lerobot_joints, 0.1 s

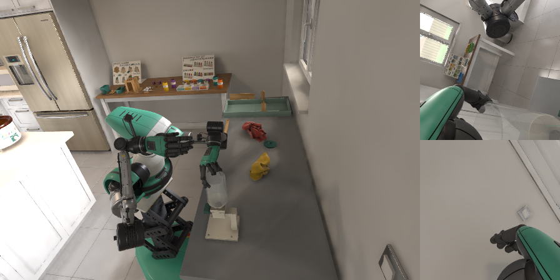R joints 102 42 -16 130 59 -97 115, 405 -116 536, 54 82 -20, 84 -50 21, 96, tips 15 -12 123, 21 106 124, 4 106 125, -13 107 122, -28 104 102. L joints 101 14 -45 89 90 -85 -36, 497 -84 321, 38 -20 -91, 23 97 -11, 87, tips 16 4 125, 24 -99 126, 6 -96 126, -10 -43 56, -22 -42 51. Torso joints 166. Base. Camera 864 -739 992, -41 74 -54, 90 41 -12
{"right_j1.pos": 101.6, "right_j2.pos": 41.5, "right_j3.pos": -16.0, "right_j4.pos": 130.3, "right_j5.pos": 59.3, "right_j6.pos": -97.0, "right_j7.pos": 115.0, "right_grip.pos": 100, "right_thumb_x.pos": 14.9, "right_thumb_y.pos": -12.0, "right_thumb_z.pos": 123.1, "right_index_x.pos": 21.1, "right_index_y.pos": 105.6, "right_index_z.pos": 124.2, "right_middle_x.pos": 3.9, "right_middle_y.pos": 106.3, "right_middle_z.pos": 125.3, "right_ring_x.pos": -12.5, "right_ring_y.pos": 106.7, "right_ring_z.pos": 121.6, "right_little_x.pos": -28.1, "right_little_y.pos": 104.4, "right_little_z.pos": 102.2, "left_j1.pos": 100.7, "left_j2.pos": 13.8, "left_j3.pos": -45.1, "left_j4.pos": 89.3, "left_j5.pos": 89.8, "left_j6.pos": -85.2, "left_j7.pos": -36.3, "left_grip.pos": 90, "left_thumb_x.pos": 15.6, "left_thumb_y.pos": 4.0, "left_thumb_z.pos": 125.0, "left_index_x.pos": 24.1, "left_index_y.pos": -99.5, "left_index_z.pos": 126.2, "left_middle_x.pos": 5.7, "left_middle_y.pos": -96.1, "left_middle_z.pos": 125.5, "left_ring_x.pos": -9.8, "left_ring_y.pos": -43.3, "left_ring_z.pos": 55.7, "left_little_x.pos": -22.0, "left_little_y.pos": -41.8, "left_little_z.pos": 51.0, "t1.pos": 166.2, "forward.pos": 0.0, "left.pos": 0.0, "turn_left.pos": 0.0}

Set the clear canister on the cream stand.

{"right_j1.pos": 101.6, "right_j2.pos": 41.5, "right_j3.pos": -16.0, "right_j4.pos": 130.3, "right_j5.pos": 59.3, "right_j6.pos": -97.0, "right_j7.pos": 115.0, "right_grip.pos": 100, "right_thumb_x.pos": 14.9, "right_thumb_y.pos": -12.0, "right_thumb_z.pos": 123.1, "right_index_x.pos": 21.1, "right_index_y.pos": 105.6, "right_index_z.pos": 124.3, "right_middle_x.pos": 3.9, "right_middle_y.pos": 106.3, "right_middle_z.pos": 125.3, "right_ring_x.pos": -12.6, "right_ring_y.pos": 106.7, "right_ring_z.pos": 121.6, "right_little_x.pos": -28.1, "right_little_y.pos": 104.3, "right_little_z.pos": 102.2, "left_j1.pos": 100.0, "left_j2.pos": 14.2, "left_j3.pos": -45.2, "left_j4.pos": 90.1, "left_j5.pos": 89.6, "left_j6.pos": -84.9, "left_j7.pos": -36.2, "left_grip.pos": 75, "left_thumb_x.pos": 14.6, "left_thumb_y.pos": -12.0, "left_thumb_z.pos": 127.0, "left_index_x.pos": 24.1, "left_index_y.pos": -94.9, "left_index_z.pos": 127.4, "left_middle_x.pos": 5.3, "left_middle_y.pos": -84.3, "left_middle_z.pos": 125.3, "left_ring_x.pos": -9.9, "left_ring_y.pos": -43.5, "left_ring_z.pos": 55.5, "left_little_x.pos": -21.3, "left_little_y.pos": -40.9, "left_little_z.pos": 51.8, "t1.pos": 166.2, "forward.pos": 0.0, "left.pos": 0.0, "turn_left.pos": 0.0}
